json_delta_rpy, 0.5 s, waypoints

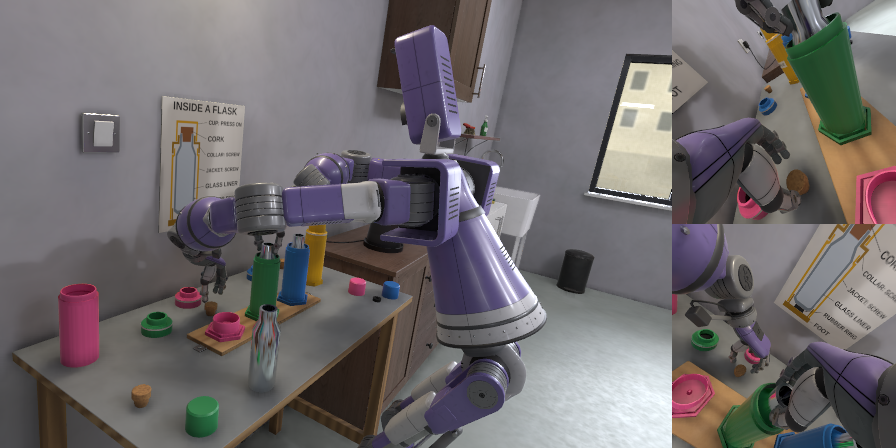R 437 183 208, 1 -1 -100, 100 0 1, 29, tips 15 24 124, 24 67 126, 6 68 125, -10 43 55. L 548 264 63, 0 0 -100, -26 97 0, 47, tips 15 -16 124, 24 -77 125, 7 -78 125, -10 -40 66. Base. Camera -246 1052 571, 47 -85 -24, -85 -51 13

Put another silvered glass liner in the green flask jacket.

{"right": {"position": {"x": -0.5, "y": -1.1, "z": 29.6}, "rotation": {"roll": 0.0, "pitch": 0.0, "yaw": -9.8}, "grip": 0.41, "thumb": {"thumb_x": -0.2, "thumb_y": -6.4, "thumb_z": 0.1}, "index": {"index_x": 0.1, "index_y": 7.6, "index_z": 0.1}, "middle": {"middle_x": 0.0, "middle_y": 7.2, "middle_z": 0.1}, "ring": {"ring_x": 0.0, "ring_y": -0.5, "ring_z": 2.0}}, "left": {"position": {"x": 0.1, "y": 0.1, "z": -0.1}, "thumb": {"thumb_x": 0.1, "thumb_y": -0.4, "thumb_z": 0.4}, "index": {"index_x": -0.8, "index_y": -0.5, "index_z": 0.0}, "middle": {"middle_x": 0.0, "middle_y": -0.4, "middle_z": 0.2}, "ring": {"ring_x": 0.0, "ring_y": -0.8, "ring_z": -0.5}}}
